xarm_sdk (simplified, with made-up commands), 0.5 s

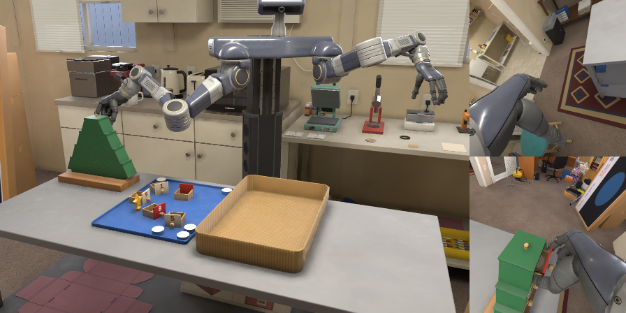R -71 -707 230, 34 -29 -90, -65 -76 0, 31, tips 19 16 124, 18 78 126, 7 45 63, -10 43 56, -22 42 50. L 366 472 336, 0 0 -100, -100 0 0, 96, tips 15 12 123, 21 -106 124, 4 -106 125, -13 -107 122, -28 -104 102. Base. Camera 1630 -738 629, -90 31 -32, 32 95 0
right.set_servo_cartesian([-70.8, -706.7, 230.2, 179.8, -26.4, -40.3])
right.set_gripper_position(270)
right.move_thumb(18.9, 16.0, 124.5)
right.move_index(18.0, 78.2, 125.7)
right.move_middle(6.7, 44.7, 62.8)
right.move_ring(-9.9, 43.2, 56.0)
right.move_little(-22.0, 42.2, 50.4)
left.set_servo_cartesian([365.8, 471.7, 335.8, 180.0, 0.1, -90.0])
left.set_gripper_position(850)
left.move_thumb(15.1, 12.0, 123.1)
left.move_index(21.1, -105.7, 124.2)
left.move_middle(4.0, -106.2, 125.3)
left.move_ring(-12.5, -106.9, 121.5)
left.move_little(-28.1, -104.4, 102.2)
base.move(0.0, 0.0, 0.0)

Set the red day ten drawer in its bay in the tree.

right.set_servo_cartesian([-72.2, -705.9, 231.3, 179.8, -26.4, -40.3])
right.set_gripper_position(143)
right.move_thumb(19.4, 24.5, 123.0)
right.move_index(18.0, 68.2, 123.8)
right.move_middle(6.7, 44.8, 62.7)
right.move_ring(-10.0, 43.4, 55.9)
right.move_little(-21.6, 42.2, 50.3)
left.set_servo_cartesian([365.7, 471.8, 335.8, 180.0, 0.1, -90.0])
